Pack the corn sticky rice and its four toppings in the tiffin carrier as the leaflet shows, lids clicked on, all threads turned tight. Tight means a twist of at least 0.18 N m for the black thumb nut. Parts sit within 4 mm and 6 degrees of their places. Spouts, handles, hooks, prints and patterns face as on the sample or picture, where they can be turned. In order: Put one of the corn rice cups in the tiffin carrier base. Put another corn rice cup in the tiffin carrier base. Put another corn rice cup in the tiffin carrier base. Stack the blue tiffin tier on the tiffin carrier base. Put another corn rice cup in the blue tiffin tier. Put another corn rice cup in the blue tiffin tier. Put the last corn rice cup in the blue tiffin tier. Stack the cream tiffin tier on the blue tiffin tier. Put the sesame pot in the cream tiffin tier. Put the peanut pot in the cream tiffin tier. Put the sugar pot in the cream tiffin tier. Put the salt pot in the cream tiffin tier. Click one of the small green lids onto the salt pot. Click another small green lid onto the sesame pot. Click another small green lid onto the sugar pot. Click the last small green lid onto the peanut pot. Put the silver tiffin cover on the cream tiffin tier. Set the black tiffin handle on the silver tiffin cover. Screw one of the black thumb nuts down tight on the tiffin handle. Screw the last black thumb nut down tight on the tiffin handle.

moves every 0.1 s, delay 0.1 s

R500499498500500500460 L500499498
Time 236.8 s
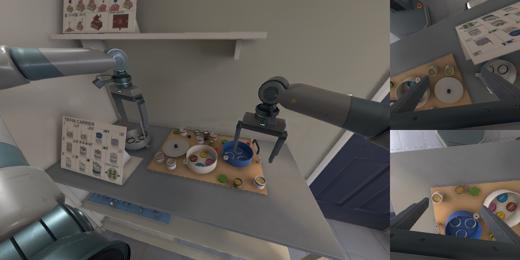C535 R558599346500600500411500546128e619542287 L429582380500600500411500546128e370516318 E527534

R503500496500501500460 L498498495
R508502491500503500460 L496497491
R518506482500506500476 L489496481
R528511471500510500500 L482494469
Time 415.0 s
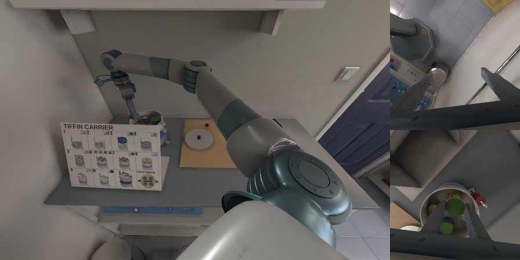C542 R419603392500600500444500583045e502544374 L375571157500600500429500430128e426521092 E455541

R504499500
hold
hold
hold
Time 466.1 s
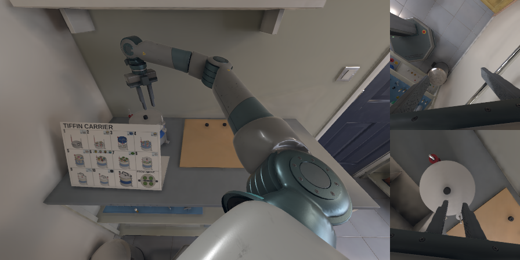C542 R442591398500600501577500564034e521542379 L375570157500600500429500430128e427520092 E455541

R571509502499506500495
R571510502499506500500
R571511502499506500500
R571511502500506500500
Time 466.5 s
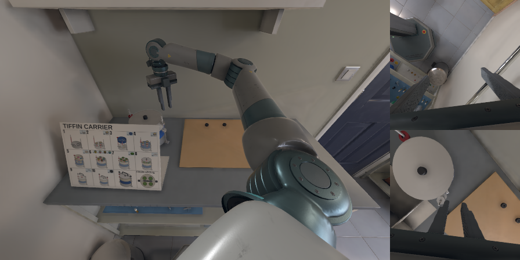C542 R465594399500600500581500558029e543544380 L375570157500600500429500430128e426520092 E455541

R571511502500506500500
R571511502499506499500
R570510502499506499500
R570510502499506499500
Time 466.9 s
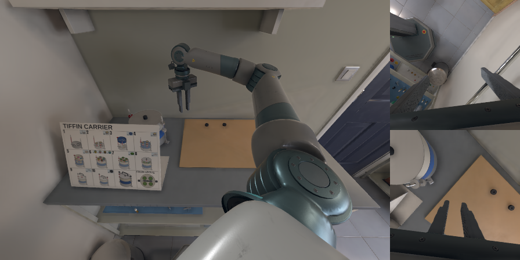C542 R488598400499600500585500553029e566548377 L375570158500600500429500430128e426520092 E455541

R570511501500505500500
R571511501500505500500
R571511501500506500500
R571510502500506499500
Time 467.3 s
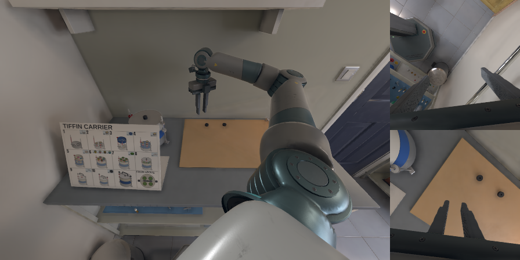C542 R511602400499600500588500547029e586551370 L374570158500600500429500430128e426520092 E455541

R570510502500506499500
R570510502500506499500
R570510502500506500500
R570510502500506500500
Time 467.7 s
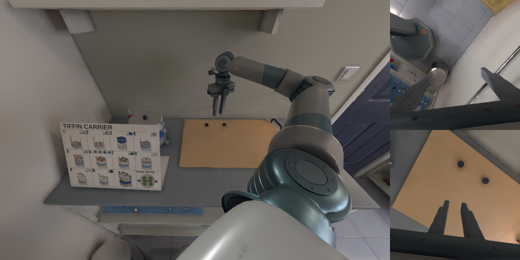C542 R534606401500600500591500541029e603553359 L374570158500600500429500430128e425520092 E455541

R570511503500506500500
R570511505500506499500e535505466
R570511507500506499500e531506467
R570510509500506500500e527506470
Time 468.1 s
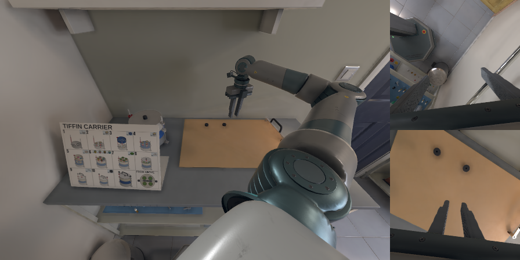C542 R557609403500600500594500535029e617554347 L374570158500600500429500430128e425520092 E455541

R569510510500506500500e524504472
R569510511500506500500e519502475
R569511513500506499500e515502479
R569511515500505499500e512502483 Le500501499
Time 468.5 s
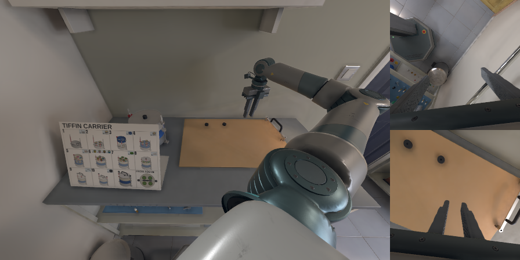C542 R580613407499600500596501528029e625555337 L374569158500600500429500430128e425520092 E455541

R568511516500506499500e508502486
R567510518501506499500e505501493
R567510519501506499500e502500497
R567510520501506499500e499500502
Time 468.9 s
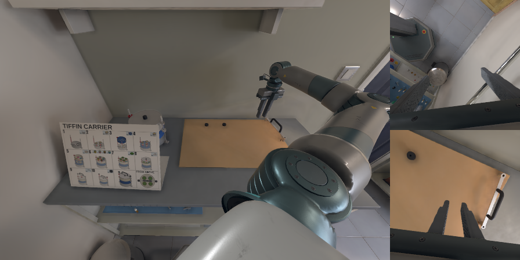C542 R602617412499600499598501521029e628556332 L374570158500600500429500430128e425520092 E455541

R565510521501505499500e495500508
R561510521501505499500
R556508519501505499500
R543506515
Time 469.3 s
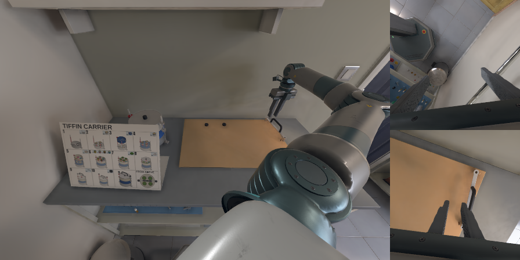C542 R624621419499600500599501515029e627556334 L374570158500600500429500430128e425520092 E455541

R530504510501503499500
R516501505
hold
hold
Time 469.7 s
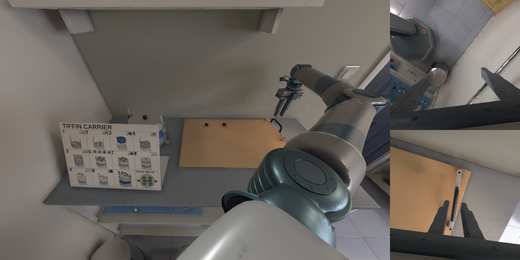C542 R634622422499600500599501512029e624556338 L374570158500600500429500430128e425520092 E455541

hold
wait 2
R498499500
hold
hold
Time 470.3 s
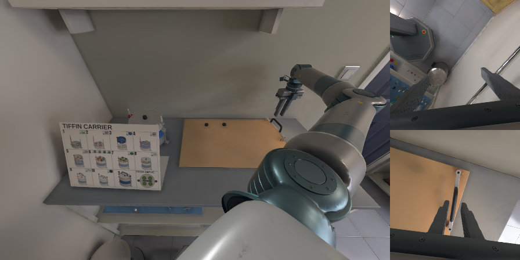C542 R634622422500600500599500512029e624556338 L374570158500600500429500430128e425520092 E455541

R498499499
hold
hold
hold
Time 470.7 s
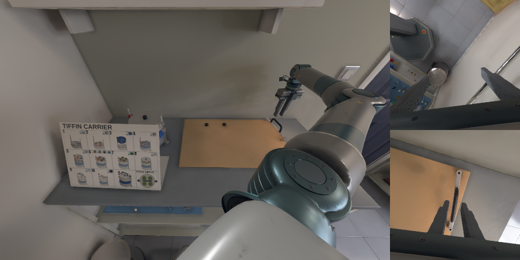C542 R634622423500600500599500512029e624556338 L374570158500600500429500430128e425520092 E455541

R500505499
R501513499
R501523498
R500530498
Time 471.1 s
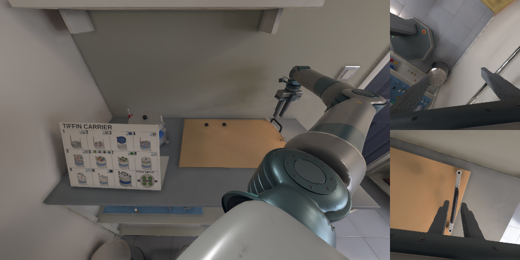C542 R634625423500600500599500512029e624556338 L374570158500600500429500430128e425520092 E455541

R500528498
R500522499
hold
R500505499500500500500
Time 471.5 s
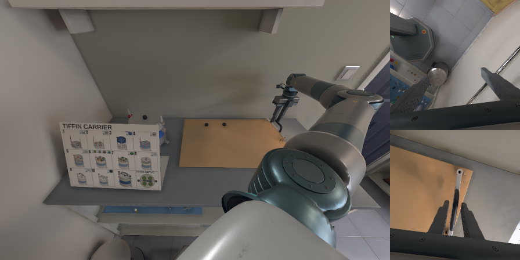C542 R634634422500600500599500512029e624556338 L374570158500600500429500430128e425520092 E455541

hold
hold
hold
R500498500500500500478
hold
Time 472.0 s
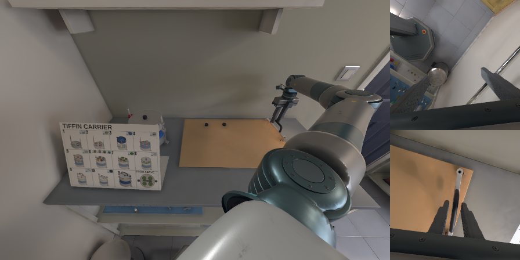C542 R634635422500600500599500512029e623556339 L374570158500600500429500430128e425520092 E455541

hold
hold
hold
R499498499500500500496
R499498499500500500504
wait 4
R500492499
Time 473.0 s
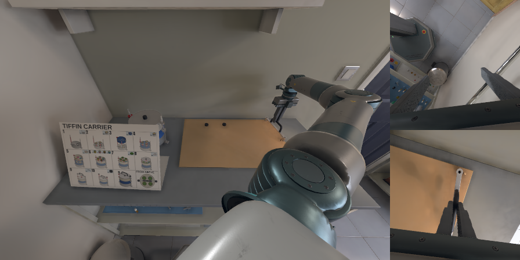C542 R634635422500600500599500512011e623556339 L374570158500600500429500430128e425520092 E455541

R499484499
R496470498500499500500e502500496
R490459496500498500500e505500494
R474459493500494500500
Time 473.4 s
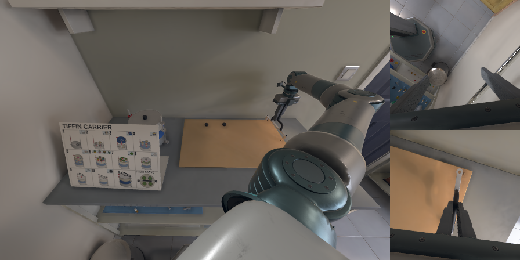C542 R633629422500600500599500513011e623556338 L374570158500600500429500430128e424520092 E455541

R458466489500490500500
R442475485500486500500
R435481483500484500500
R431485482499484501500e502500497
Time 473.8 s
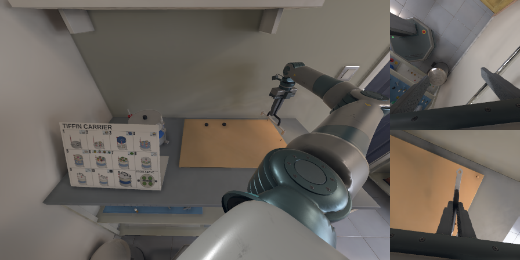C542 R620619419501600501597499524011e626556335 L374570158500600500429500430128e424520092 E455541

R430486482499484501500e499501502
R429487482499483501500e496502506
R429486483499483501500e493500510
R429486483499483501500e490499514
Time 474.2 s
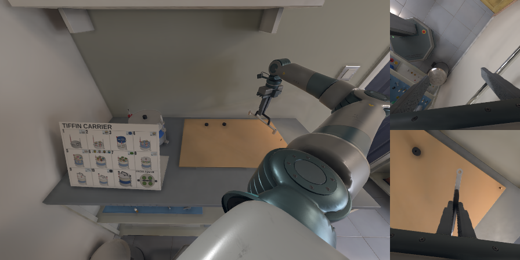C542 R597614414501600501591499542011e627555334 L374569158500600500429500430128e425520092 E455541

R429486483499483501500e488498518
R429486482499484500500e485498520
R429485483500484500500e482498524
R430484483500485501500e478498526
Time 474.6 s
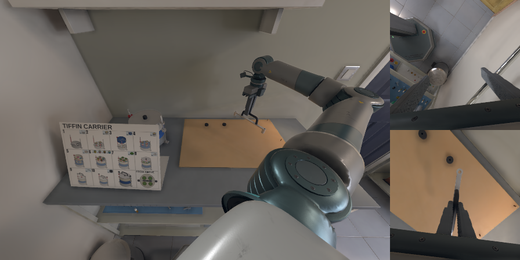C542 R574610408501600500581499558011e623555339 L374570158500600500429500430128e425520092 E455541

R431483484500485501500
R431483485499485501500
R431482485499485500500
R431481485499486500500
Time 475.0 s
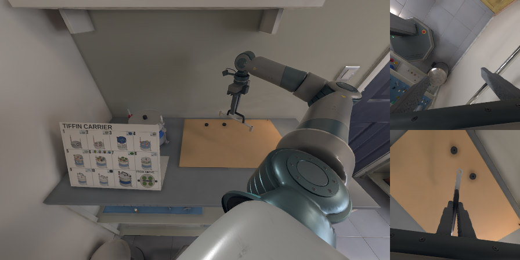C542 R551605404500600500570500571011e615554348 L374570158500600500429500430128e425520092 E455541

R432480486500487500500
R432479486500487501500
R432478487500487501500e453490532
R432477487500487501500e450487531
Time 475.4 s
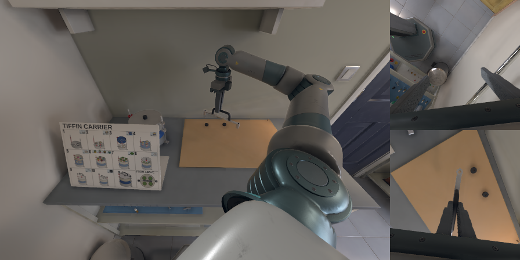C542 R528599399500600500558500581011e602552360 L374570158500600500429500430128e425520092 E455541

R433476488500488500500
R433476488500489500500
R433476488500489500500
R433477488500489500500
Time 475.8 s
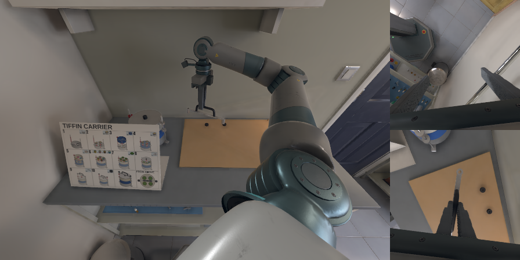C542 R505591396500600500546500589011e585548370 L374570158500600500429500430128e425520092 E455541

R432478490500489501500
R431481493500491501500e438480515
R430484496500492501500e437476511
R430488500e434477508
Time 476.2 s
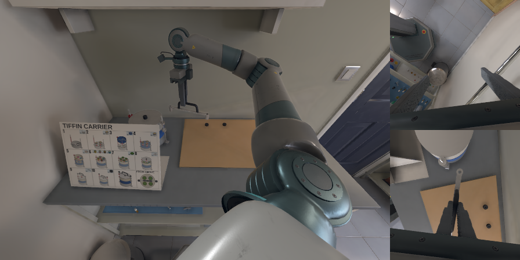C542 R483584393500600499535501593011e565543377 L375570158500600500429500430128e425520092 E455541

R430491503501496500500
R430495506
R429497508
R429499510
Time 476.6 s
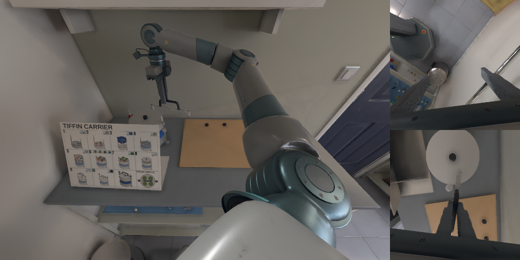C542 R459582394501600499531500595011e542537379 L375570158500600500429500430128e426520092 E455541

R430499510
R434499510
R441499509
R454500507
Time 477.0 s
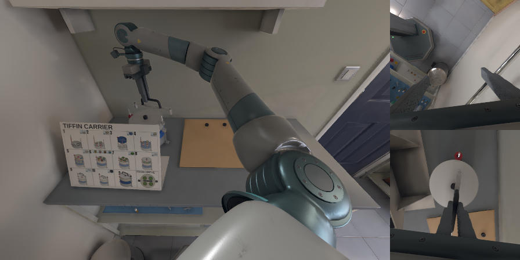C542 R436582397501600499531501595011e518535377 L375570157500600500429500430128e426520092 E455541

R469500506
R484500503
R495499502
hold
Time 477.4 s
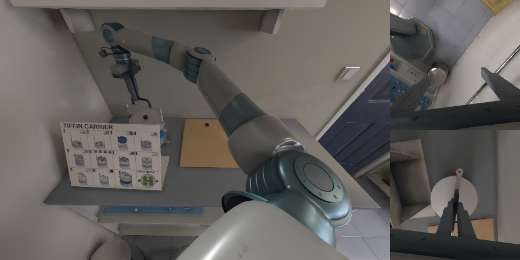C542 R425582399501600500531500595011e504534373 L375570157500600500429500430128e427520092 E455541

hold
hold
hold
hold
hold
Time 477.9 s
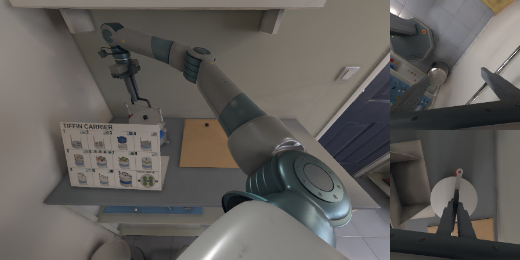C542 R425582399500600500531500595011e503534372 L375570157500600500429500430128e426520092 E455541

R504499500
hold
hold
hold
R502499500
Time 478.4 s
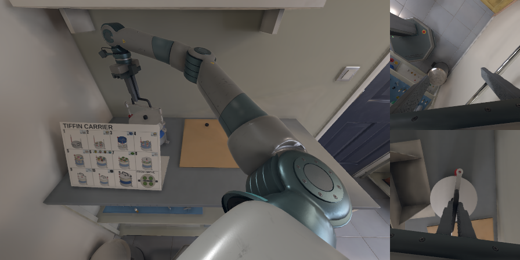C542 R426582399500600500531500595011e504534373 L375570157500600500429500430128e426520092 E455541

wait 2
R503503499
R503508499
R503512499
R502513499
R502513500
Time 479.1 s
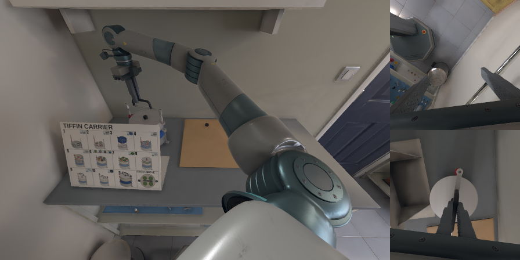C542 R426584399500600500531500595011e505535373 L375570157500600500429500430128e426520092 E455541

R502511500
R502507500
hold
hold
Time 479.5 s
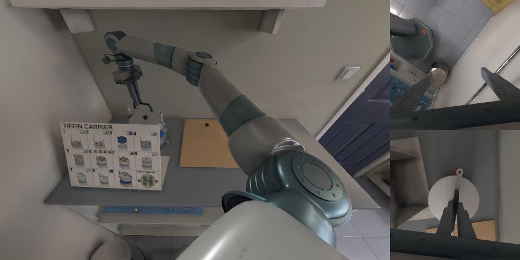C542 R426589399500600500531500595011e505538374 L375570157500600500429500430128e426520092 E455541

hold
R502504499
R502509500
R502515500
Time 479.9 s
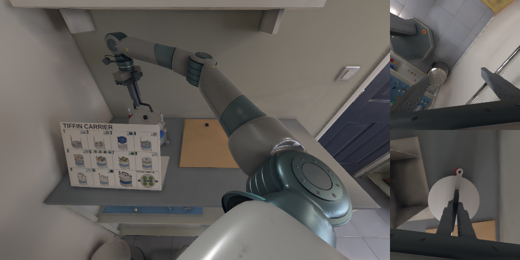C542 R426589399500600500531500595011e506538374 L375570157500600500429500430128e426520092 E455541

R501518500
R502517500
R501514500
hold
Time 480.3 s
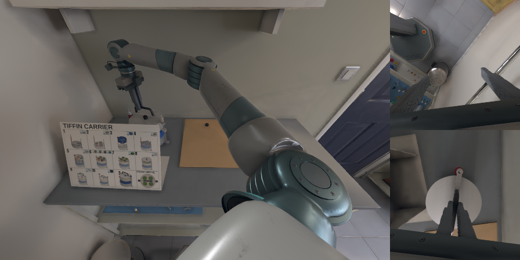C542 R426595399501600500531500595011e506541375 L375570157500600500429500430128e426520092 E455541

R502504499500500500512
R502501499
hold
hold
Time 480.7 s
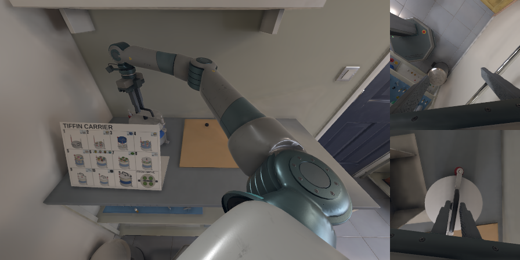C542 R426597399500600500531500595023e507542375 L375570157500600500429500430128e426520092 E455541

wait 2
R502492500
R502484500
R504472502
R508466506500499501500
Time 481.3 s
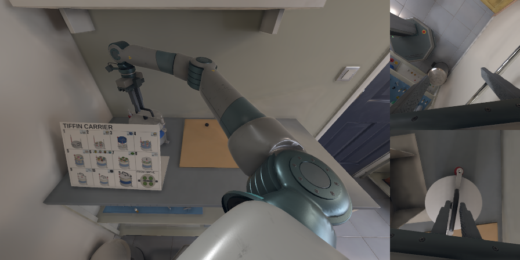C542 R426595399501600500531500595023e506541375 L375570157500600500429500430128e426520092 E455541

R520473517500497501500
R533487528500494500500
R544501538500492500500
R551509543500491500518
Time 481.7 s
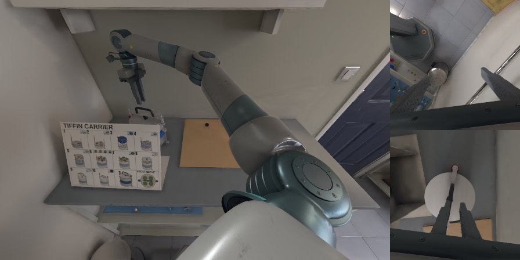C542 R431587404500600500528500596023e509537375 L375571157500600500429500430128e426520092 E455541

R556514542500490500500
R560515538500489500500e544508509
R564516529500488500500e552508508
R567517521500488500500
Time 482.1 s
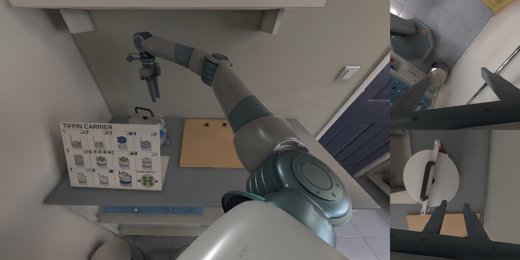C542 R448591417500600500517500598041e522540378 L375570157500600500429500430128e426520092 E455541

R570517513500488500500
R571517507500488500500
R571517501500488500500
R571517496500488500500
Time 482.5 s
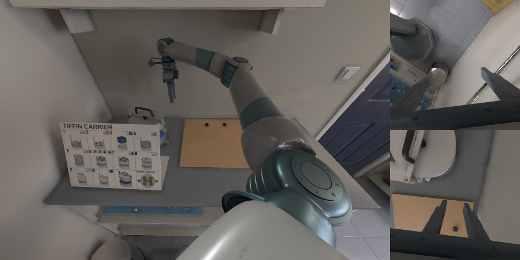C542 R470596423500600500503500600041e542543380 L375570157500600500429500430128e426520092 E455541

R570517491500488500500
R570516488500488500500
R570516487499488500500
R570516487499488499500
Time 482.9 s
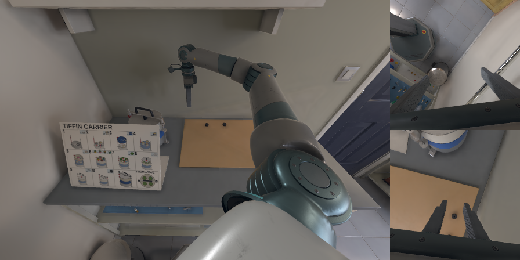C542 R490602422500600501491499600041e565548377 L375570157500600500429500430128e426520092 E455541

R570516486499488499500
R569517486499488500500
R568520486499489500500
R566525487500489500500
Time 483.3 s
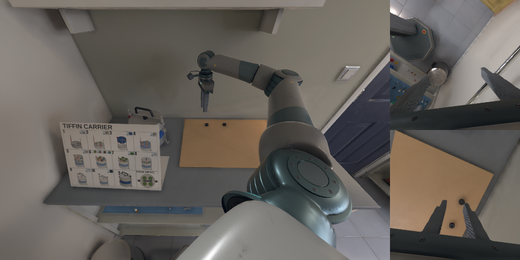C542 R516608417500600500476500597041e586552370 L374570158500600500429500430128e425520092 E455541

R559535488500490499500
R549545490500492500500
R533553493499495500500
R520554495500497500500
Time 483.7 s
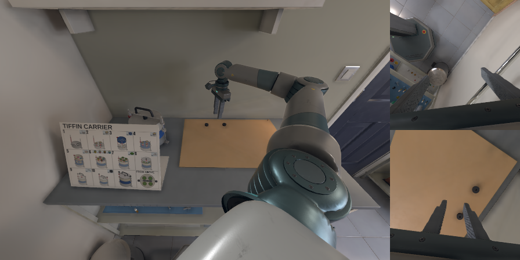C542 R536619413500600500464500593041e602555360 L374570158500600500429500430128e425520092 E455541

R509545497
R504532498
R502517499
R501507499500500500500
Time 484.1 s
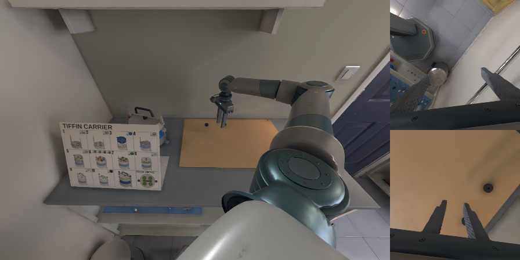C542 R541635412500600500462500592041e605557358 L374570158500600500429500430128e425520092 E455541

hold
hold
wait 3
R499498499
hold
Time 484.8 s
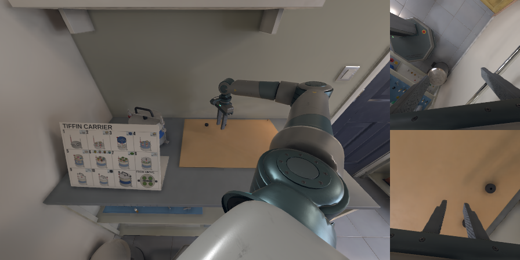C542 R541637412500600500462500592041e605557358 L374570158500600500429500430128e425520092 E455541

hold
hold
R500499499
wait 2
B500500505
B502501518
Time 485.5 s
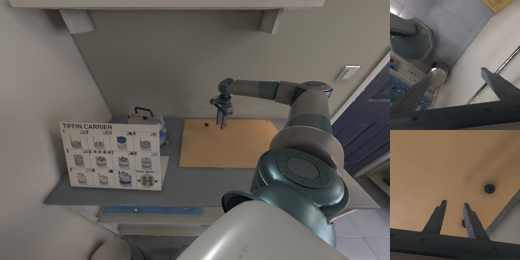C542 R540637412500600500462500592041e604557358 L374570158500600500429500430128e425520092 E455541

B504503536
B505504552
B506505560
R499498498 B506505561
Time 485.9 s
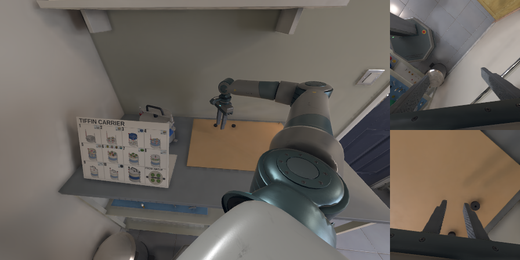C542 R540637412500600500462500592041e604557358 L374570158500600500429500430128e424520092 E455541

B506505554
B504503542
B502502523
hold
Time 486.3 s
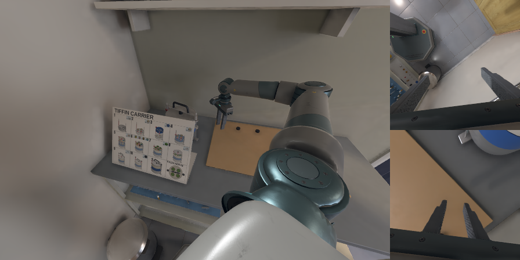C542 R541637412500600500462500592041e605557358 L374570158500600500429500430128e426520092 E455541

hold
hold
hold
hold
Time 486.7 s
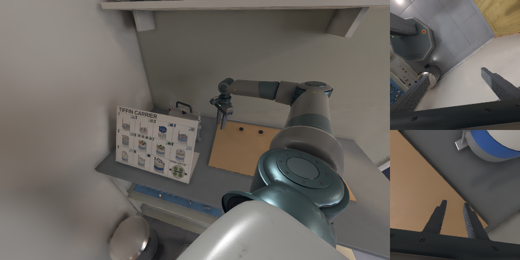C542 R540637412500600500462500592041e604557358 L374570158500600500429500430128e425520092 E455541

hold
hold
R501499499
R504499500500498500500
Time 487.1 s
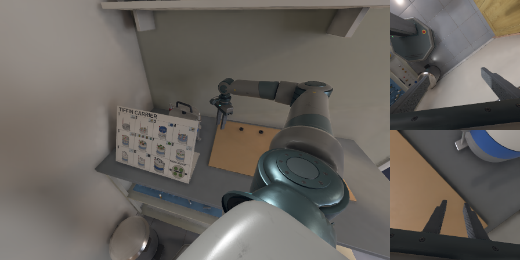C542 R540637412500600500462500592041e604557358 L374570158500600500429500430128e425520092 E455541

R509499500500496500500
R518499501500491500500
R528499502500487500500
R537499504500482500500
